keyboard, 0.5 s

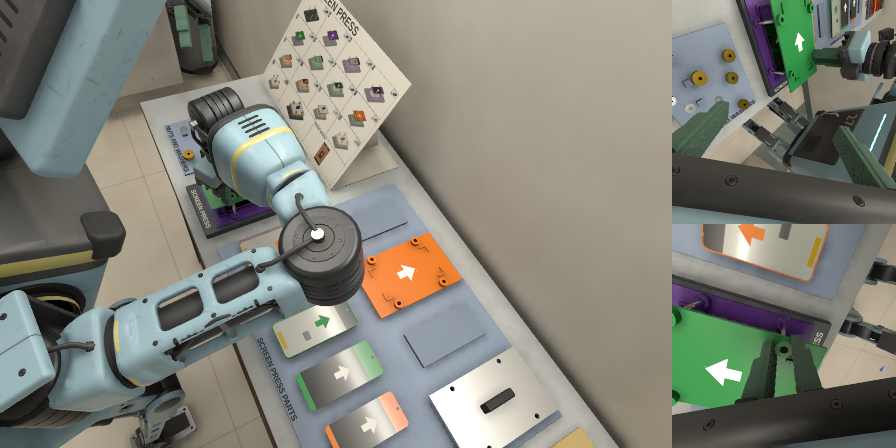R -134 689 507, 0 100 1, -54 1 -84, 18. L -226 561 777, 16 66 -73, -13 -72 -68, 110. Base. Camera 1631, 9 83 55, 99 -10 0

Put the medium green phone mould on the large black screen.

R> f20 x18
